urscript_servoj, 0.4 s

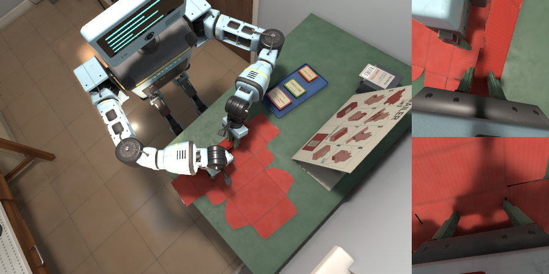R joints 119 12 -95 67 91 -84 53, 599 -55 15, 1 0 -100, 4 -100 0, 99. L joints 114 31 -86 102 80 -70 -19, 542 56 47, 21 -32 -92, -98 -3 -21, 33. Torso joints 367. Base. Camera 797 -94 966, -36 7 -93, 58 80 -16
servoj([2.0757, 0.2031, -1.6658, 1.1723, 1.5870, -1.4697, 0.9288]) # right
rq_move(25) # right
servoj([1.9876, 0.5489, -1.4972, 1.7767, 1.3935, -1.2296, -0.3353]) # left
rq_move(179) # left
set_torso([0.367])
set_base([0.000, 0.000, 0.0000])

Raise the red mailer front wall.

servoj([2.0573, 0.1906, -1.6795, 1.1522, 1.5847, -1.4682, 0.9142]) # right
rq_move(23) # right
servoj([1.9543, 0.5381, -1.5164, 1.7388, 1.3670, -1.2016, -0.3571]) # left
rq_move(180) # left
set_torso([0.366])
set_base([0.000, 0.000, -0.0005])
